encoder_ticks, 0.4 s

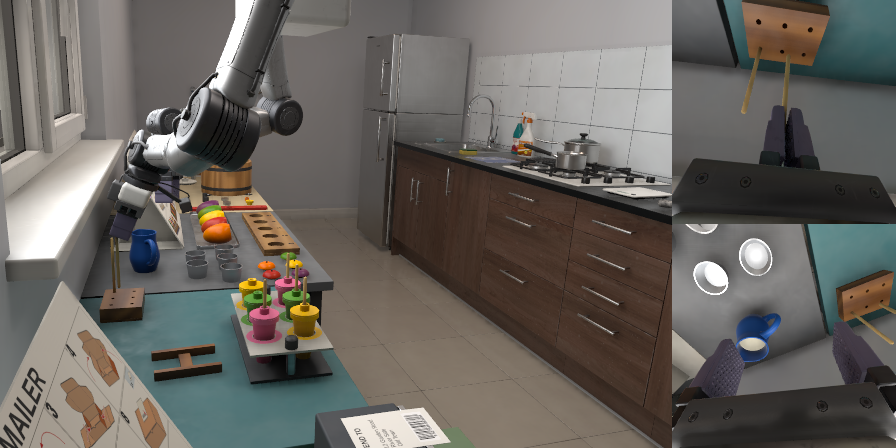R joints -20 18 -19 117 17 -87 35, 245 -184 985, 1 15 -99, 18 97 15, 94. L joints 21 20 -78 97 3 -75 73, 340 23 957, 38 -4 -93, 9 100 0, 5. Torso joints 667. Base. Camera 265 1199 1262, -30 -92 -24, -95 30 4
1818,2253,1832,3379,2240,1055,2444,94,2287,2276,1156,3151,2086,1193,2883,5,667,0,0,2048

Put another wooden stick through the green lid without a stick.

1818,2253,1831,3379,2240,1055,2444,94,2207,2414,1140,3344,2021,1148,2922,0,666,0,0,2048
